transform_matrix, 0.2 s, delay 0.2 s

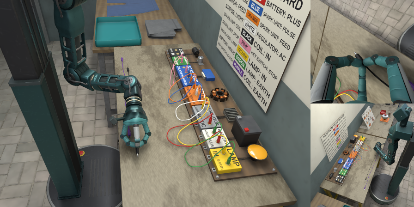R 268 -302 34, 1 -56 -83, -1 83 -56, 5, tips 0 -9 134, 10 6 136, -10 6 137. Base. Camera 233 -894 755, 13 75 -65, 99 -14 3
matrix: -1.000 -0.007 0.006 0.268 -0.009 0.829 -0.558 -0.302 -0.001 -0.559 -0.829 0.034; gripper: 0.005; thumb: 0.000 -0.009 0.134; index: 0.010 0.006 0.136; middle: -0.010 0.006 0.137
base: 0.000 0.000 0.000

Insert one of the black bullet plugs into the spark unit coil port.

matrix: -1.000 -0.008 0.005 0.268 -0.009 0.829 -0.559 -0.302 0.000 -0.559 -0.829 0.038; gripper: 0.000; thumb: 0.000 -0.003 0.131; index: -0.002 -0.001 0.127; middle: 0.002 -0.001 0.128
